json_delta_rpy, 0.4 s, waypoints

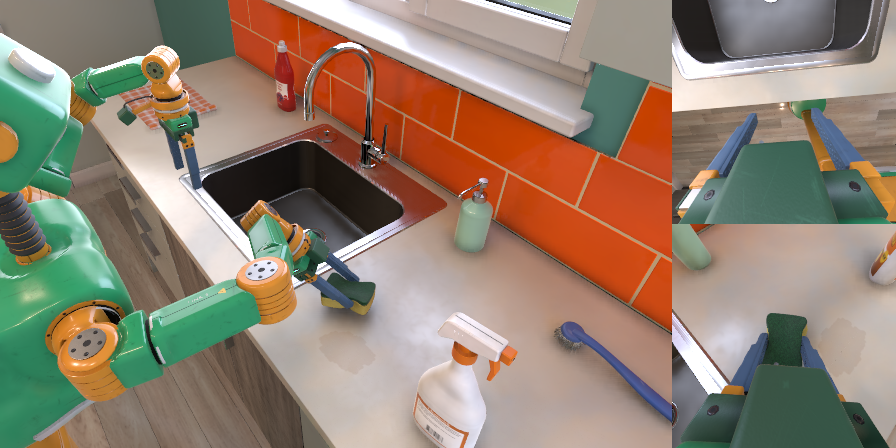R 494 -142 51, 51 -47 -72, -76 -64 -12, 47. L 347 218 191, -1 0 -100, 0 -100 0, 80. Camera 109 -619 744, 45 61 -65, 80 -60 -1

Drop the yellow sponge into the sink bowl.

{"right": {"position": {"x": 9.4, "y": 70.0, "z": 10.5}, "rotation": {"roll": -1.9, "pitch": 0.7, "yaw": 15.3}, "grip": 0.53}, "left": {"position": {"x": -0.9, "y": 0.7, "z": 0.2}, "rotation": {"roll": 0.1, "pitch": -0.3, "yaw": 0.0}}}
